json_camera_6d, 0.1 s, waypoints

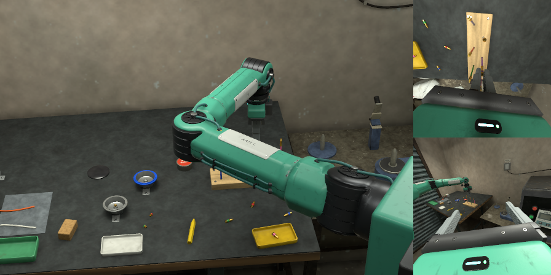R 789 31 1457, -64 -35 68, 76 -43 49, 110. L 143 -7 1986, 4 82 57, 5 -57 82, 7. Camera 1280, -4 -82 -57
{"right": {"position": [0.789, 0.031, 1.457], "rotation": [-0.116, -0.833, -0.541, 0.757, -0.427, 0.495], "gripper": 0.110}, "left": {"position": [0.143, -0.007, 1.986], "rotation": [-0.998, 0.003, 0.063, 0.050, -0.574, 0.818], "gripper": 0.007}}

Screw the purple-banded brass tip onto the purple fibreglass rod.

{"right": {"position": [0.789, 0.031, 1.457], "rotation": [-0.116, -0.832, -0.543, 0.757, -0.427, 0.494], "gripper": 0.110}, "left": {"position": [0.143, -0.007, 1.986], "rotation": [-0.932, -0.176, 0.317, 0.361, -0.545, 0.757], "gripper": 0.000}}
